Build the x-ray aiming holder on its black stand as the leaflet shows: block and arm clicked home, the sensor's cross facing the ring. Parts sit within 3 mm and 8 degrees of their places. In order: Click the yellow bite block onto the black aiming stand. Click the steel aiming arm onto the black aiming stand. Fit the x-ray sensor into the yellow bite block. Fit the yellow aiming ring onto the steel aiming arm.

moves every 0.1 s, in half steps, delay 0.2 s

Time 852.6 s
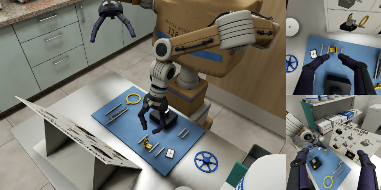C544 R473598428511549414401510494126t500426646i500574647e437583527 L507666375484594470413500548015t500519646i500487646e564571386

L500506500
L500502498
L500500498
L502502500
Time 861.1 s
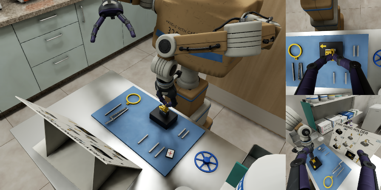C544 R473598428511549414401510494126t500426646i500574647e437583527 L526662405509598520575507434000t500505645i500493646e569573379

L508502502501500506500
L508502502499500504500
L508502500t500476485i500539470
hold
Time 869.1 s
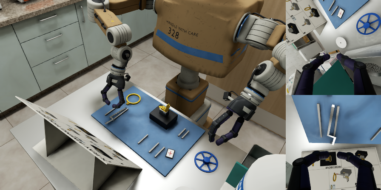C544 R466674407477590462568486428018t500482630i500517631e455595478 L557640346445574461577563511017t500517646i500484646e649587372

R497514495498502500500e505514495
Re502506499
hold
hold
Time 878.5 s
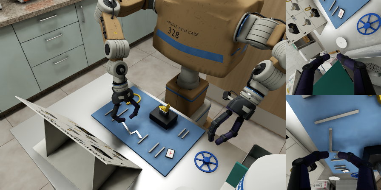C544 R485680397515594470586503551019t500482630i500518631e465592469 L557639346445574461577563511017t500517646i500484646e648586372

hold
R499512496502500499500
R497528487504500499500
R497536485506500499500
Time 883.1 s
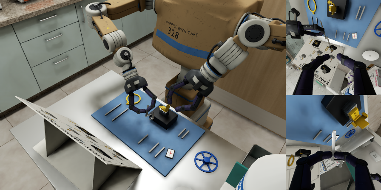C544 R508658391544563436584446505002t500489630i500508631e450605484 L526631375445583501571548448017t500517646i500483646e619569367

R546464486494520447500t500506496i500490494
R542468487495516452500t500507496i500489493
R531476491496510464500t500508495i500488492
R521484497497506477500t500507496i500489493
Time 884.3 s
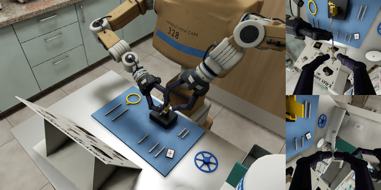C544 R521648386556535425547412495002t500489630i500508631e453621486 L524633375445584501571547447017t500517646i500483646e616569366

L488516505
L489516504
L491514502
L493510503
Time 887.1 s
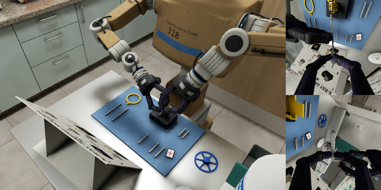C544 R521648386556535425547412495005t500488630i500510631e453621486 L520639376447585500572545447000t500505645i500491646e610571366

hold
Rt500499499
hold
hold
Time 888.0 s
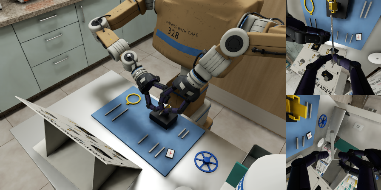C544 R519647389556535425547412495022t500480630i500519631e450620489 L520639376447585500572545447000t500505645i500491646e610571366

R478484534
R486488523
hold
hold
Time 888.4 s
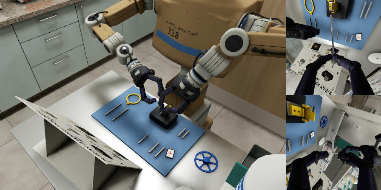C544 R514644395556535425547412495022t500480630i500519631e446618496 L520639376447585500572545447000t500505645i500491646e610571366

hold
hold
R486496515504506501500 L501498506492510498500
R466494529508512500500 L500502510484526496500
R443492548517520498500 L500504518472544495500
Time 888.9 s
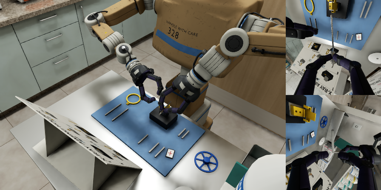C544 R514644395556535425547412494022t500480630i500519631e445618497 L520639376447585500571545446000t500505645i500491646e610571366

R428492561521526497500 L501506523465558494500e477482509
R415490572525532498500 L500508525459570492500e472478512
R410490577526534496500 L500508525457576492500
R407492579526538496500e481446573 L500510525457578492500
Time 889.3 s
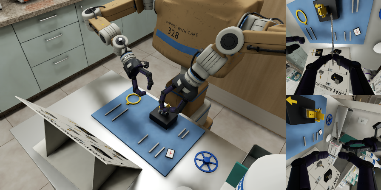C544 R498643408541546421542414472022t500480630i500519631e439611510 L520641380452587500542523412000t500505645i500491646e606568367

R408492577523538497500 L500510525459578492500
R406490576523540497500 L500510525461580491500
R405490578521542497500 L500510525461580491500
R405492578519542496500 L500508525461580491500e467482517
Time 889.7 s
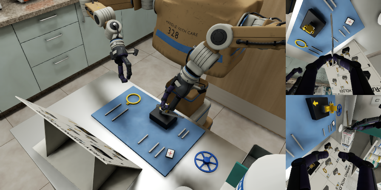C544 R480642422523557421531419450022t500480630i500519631e435601526 L520643384456590499492496400000t500505645i500491646e600565370

R408492577517542496500 L502508525463582491500e469480519
R408492577517542498500 L502510525465582490500e469484517
R405490578516544500500 L503510523467584490500e467488519
R406490576513546499500 L501510523467584490500e469488519
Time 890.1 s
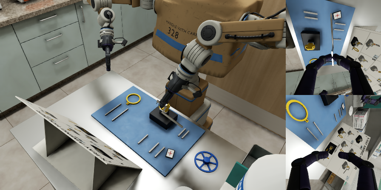C544 R459641438501567425510426434022t500480630i500519631e436595542 L520646389463593498437473427000t500505645i500491646e593561373

R409492573510546500500 L501510523469584491500e468488521
R416494568510542500500 L503510523471582491500
R424492562508538502500 L503510523471584491500
R443492548506530501500 L503510523474586490500
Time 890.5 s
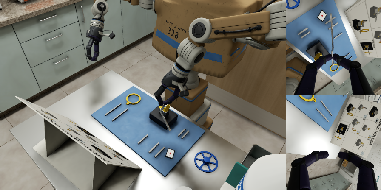C544 R438640454479572434487431428022t500480630i500519631e439593552 L519649394469595498406469485000t500505645i500491646e587558378

R466494531504520501500 L503510523476584490500
R484496515 L503510523478586491500e471488526
L503510523478588489500
L503508523478588489500
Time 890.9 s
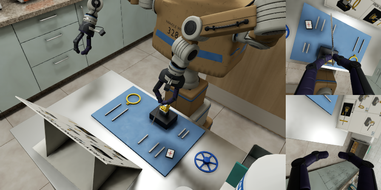C544 R426639463467574442474434430022t500480630i500519631e441593555 L519652399475597497415479549000t500505645i500491646e581556382

L503510523482586490500
L503510523484586490500
L503510523484586490500t500476485i500539471
L501510523484586490500e471492534
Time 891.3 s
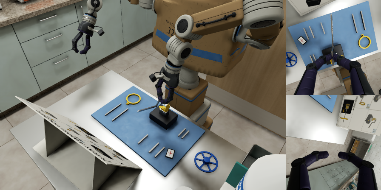C544 R426639464467575442474434430022t500480630i500519631e440593555 L519654404482598497463496593000t500505645i500491646e574555388

L501510523486588489500e471492536
L503508523488588489500e474496533
L503510521490584489500e474500531
L502516517492568492500
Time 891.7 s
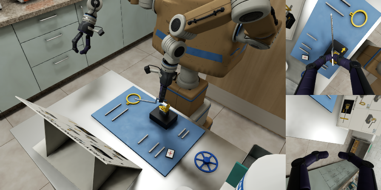C544 R426639464467575442474434430022t500480630i500519631e440593555 L519657409488599496526507596000t500505645i500491646e569553395

L503520513496550493500
L507526506499528496500
L506528499500510500500
L504518499
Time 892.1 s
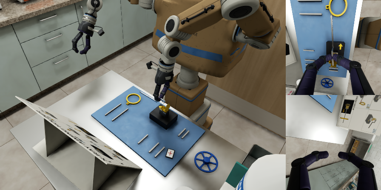C544 R426639464467575442474434430022t500480630i500519631e440593555 L519661413493600495566508574000t500505645i500491646e564555399

hold
L504498501500500500500
hold
hold
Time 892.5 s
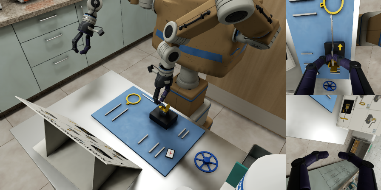C544 R426639464467575442474434430022t500480630i500519631e440593555 L520665412493600496568508573000t500505645i500491646e563556398

hold
R505496497 L504498499
R505496495 L505498497
R505496497 L505498497
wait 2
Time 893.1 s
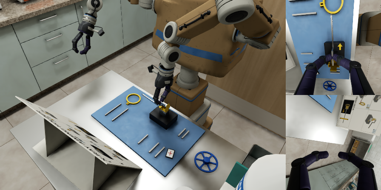C544 R426639463467575442474434430022t500480630i500519631e440593554 L520665412493600496568508573000t500505645i500491646e563556398

L504502501502500500500
L506506501504500499500
L506506501
L504504499
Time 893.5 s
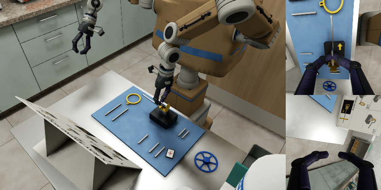C544 R426639463467575442474434430022t500480630i500519631e440593554 L520666412493600497568507573000t500505645i500491646e563557397

L502502500
L502502500
hold
L502500499
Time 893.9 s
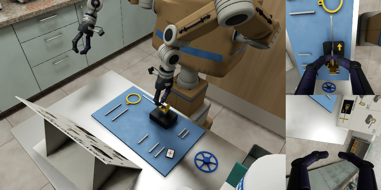C544 R426639463467575442474434430022t500480630i500519631e440593554 L520667412493600498568506573000t500505645i500491646e563558397

hold
L506498501
L503500503498498500500
L502502500
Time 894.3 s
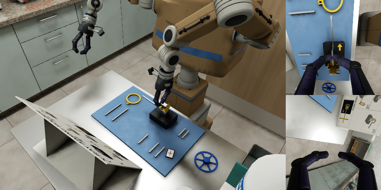C544 R426639463467575442474434430022t500480630i500519631e440593554 L520667412493600498568506573000t500505645i500491646e563558397

L502502500499500498500
L502502500497500497500
L502504500
L504504501498500500500
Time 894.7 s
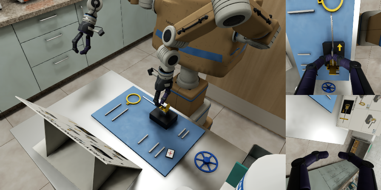C544 R426639463467575442474434430022t500480630i500519631e440593554 L520668412495600496567507574000t500505645i500491646e561559398

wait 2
Lt500481490i500532480
Lt500493497i500512495
Lt500501500i500499500
Lt500503500i500497500
Lt500505500i500496500
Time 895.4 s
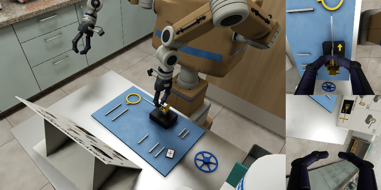C544 R426639463467575442474434430022t500480630i500519631e440593554 L520669412495600495567507573000t500506645i500490646e561559399

hold
hold
Lt500503500
Lt500503500
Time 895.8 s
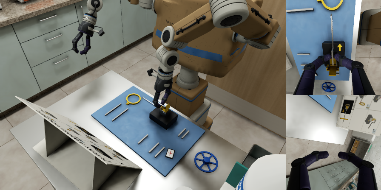C544 R426639463467575442474434430022t500480630i500519631e440593554 L520669412495600495567507574008t500511646i500487646e560559399

L502490499t500503500
L503484497i500499500
L505480497
L507482496t500496500i500504500
L512486491
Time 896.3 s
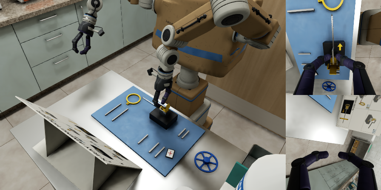C544 R426639463467575442474434430022t500480630i500519631e440593554 L520667412495600495567507573012t500514646i500486646e562558399

L515492489
L512496491t500496500i500504500
L510500492t500496500i500504500
L507506496i500504500
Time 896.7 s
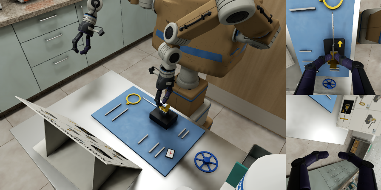C544 R426639463467575442474434430022t500480630i500519631e440593554 L522665410495600495567507574004t500510646i500490646e564556397

L504510499t500496500i500504500
L504510501t500497499i500505498
L504510501t500496498i500508497
L502514499t500496498
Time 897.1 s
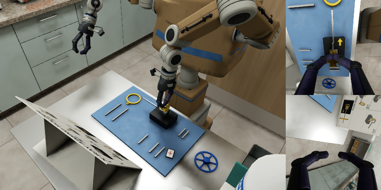C544 R426639463467575442474434430022t500480630i500519631e440593554 L523667409495600495567507574000t500506646i500493647e564557396

L502518499
L504522499
L504524499
L504522499
